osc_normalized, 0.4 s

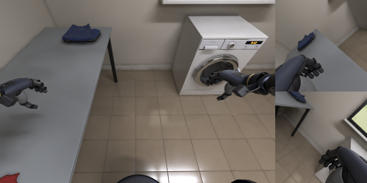R 444 -360 1003, 17 3 -98, 97 17 18, 59, tips 15 10 124, 21 84 126, 4 84 125, -13 84 121, -28 86 109. L 466 360 1003, 17 -3 -98, -97 18 -18, 55, tips 15 -11 124, 21 -82 125, 4 -82 125, -12 -82 122, -28 -85 109. Base. Head -5 50. Camera 125 -7 1410, 64 -6 -77, -9 -100 0

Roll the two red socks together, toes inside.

[0.000, 0.000, 0.000, 0.000, 0.000, 0.000, -0.23, 0.000, 0.000, 0.000, 0.000, 0.000, 0.000, 0.000, 0.000, 0.000, 0.000, 0.000, 0.000, 0.000, 0.000, 0.000, 0.000, 0.000, 0.000, 0.000, 0.000, 0.000, -0.16, 0.000, 0.000, 0.000, 0.000, 0.000, 0.000, 0.000, 0.000, 0.000, 0.000, 0.000, 0.000, 0.000, 0.000, 0.000, -0.269, 0.000, 0.000, 0.000, 0.000]
